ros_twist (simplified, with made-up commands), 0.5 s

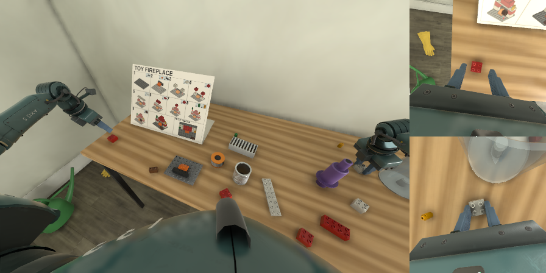R 500 -564 21, 5 -30 -95, -99 -15 0, 31. L 516 520 83, 29 -12 -95, -38 -92 0, 51. Base. Camera 110 11 500, 70 10 -71, 14 -99 0

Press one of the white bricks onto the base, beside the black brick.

right_twist: {linear: {x: 0.001, y: 0.030, z: 0.068}, angular: {x: 0.03, y: 0.01, z: 0.16}}
right_gripper: {position: 0.000}
left_twist: {linear: {x: 0.000, y: 0.000, z: 0.000}, angular: {x: 0.00, y: 0.00, z: 0.00}}
left_gripper: {position: 0.051}
cmd_vel: {linear: {x: 0.000, y: 0.000}, angular: {z: 0.000}}
